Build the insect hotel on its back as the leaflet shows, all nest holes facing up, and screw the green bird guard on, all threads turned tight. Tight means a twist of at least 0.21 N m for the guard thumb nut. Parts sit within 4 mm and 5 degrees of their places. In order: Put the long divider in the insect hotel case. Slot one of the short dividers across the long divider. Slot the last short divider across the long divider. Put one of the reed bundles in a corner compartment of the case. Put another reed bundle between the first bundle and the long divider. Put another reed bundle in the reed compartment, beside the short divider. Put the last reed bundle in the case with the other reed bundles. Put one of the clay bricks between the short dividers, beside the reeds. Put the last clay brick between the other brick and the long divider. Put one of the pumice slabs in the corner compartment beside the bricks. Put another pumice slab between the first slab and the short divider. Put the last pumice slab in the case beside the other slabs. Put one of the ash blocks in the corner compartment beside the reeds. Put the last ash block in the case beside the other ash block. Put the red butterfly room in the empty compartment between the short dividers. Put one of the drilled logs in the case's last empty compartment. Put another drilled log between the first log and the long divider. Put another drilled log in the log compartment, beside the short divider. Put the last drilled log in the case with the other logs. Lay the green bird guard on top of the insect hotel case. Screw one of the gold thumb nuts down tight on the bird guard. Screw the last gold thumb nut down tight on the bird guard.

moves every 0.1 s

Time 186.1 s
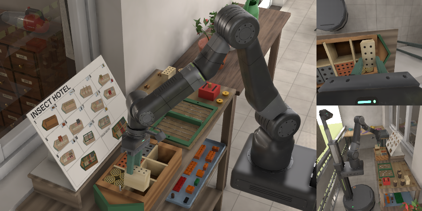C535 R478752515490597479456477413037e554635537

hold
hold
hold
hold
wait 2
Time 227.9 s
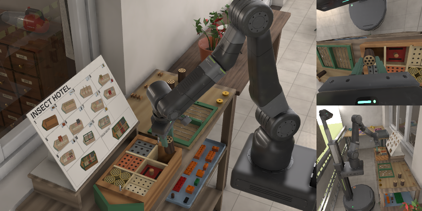C535 R507753552511597521456524413036e565629544

R501499500
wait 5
R500502501501499500506
R499505500501499501500
R499507500
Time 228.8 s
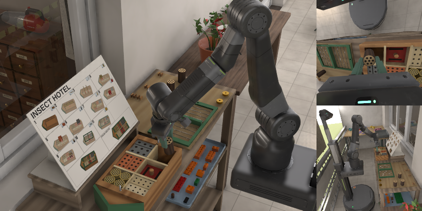C535 R507754552510597522456524413036e564630543

R500507501
R501509501
R501512501
R501518500
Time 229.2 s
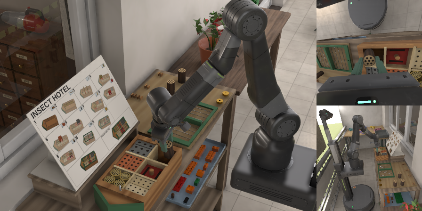C535 R507759552510597522456524413036e560631542

R502524501
R502526501
R501524501
R501518500
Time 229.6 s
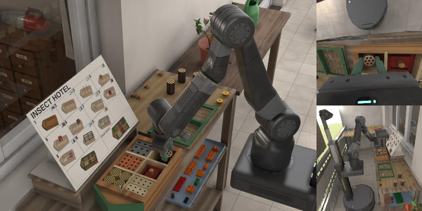C535 R507769552510597522456524413036e552636540

R501510500
R501504500
hold
R501499501
hold
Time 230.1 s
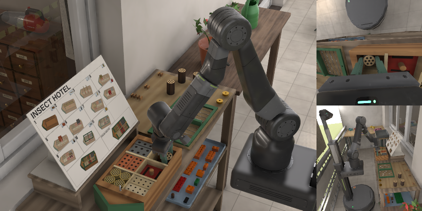C535 R507772552510597522456524413036e550637539

R501500501500500500510
R501500500500500500506
hold
hold
R501498501
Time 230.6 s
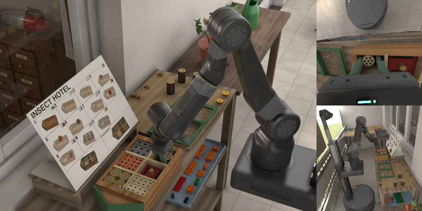C535 R507772552510597522456524413042e549637539

R501495501
R501492501
R501491500
R501491500
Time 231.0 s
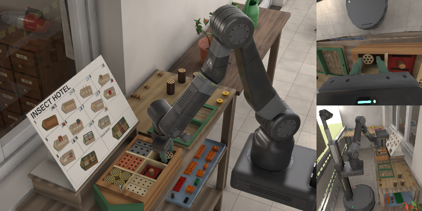C535 R507770552510597522456524413042e552636540

R501494501
hold
hold
hold
